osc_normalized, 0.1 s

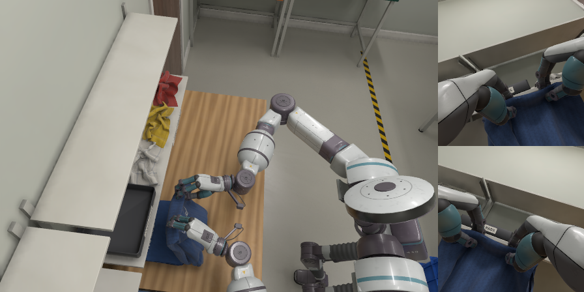R 818 -59 1050, 82 31 -49, 51 0 86, 2, tips 23 48 151, 30 70 153, 6 72 154. L 820 53 1048, 81 -31 -49, -52 0 -86, 1, tips 23 -49 152, 29 -71 154, 6 -71 154. Base. Camera 692 512 2194, 0 -59 -81, -99 -10 7

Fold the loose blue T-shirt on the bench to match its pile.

[0.049, 0.000, -0.048, 0.007, -0.018, -0.001, 1.00, 0.000, 0.000, 0.000, 0.000, 0.000, 0.000, 0.000, 0.000, 0.000, 0.048, -0.001, -0.042, 0.002, -0.028, 0.000, 1.00, 0.000, 0.000, 0.000, 0.000, 0.000, 0.000, 0.000, 0.000, 0.000, 0.000, 0.000, 0.000]
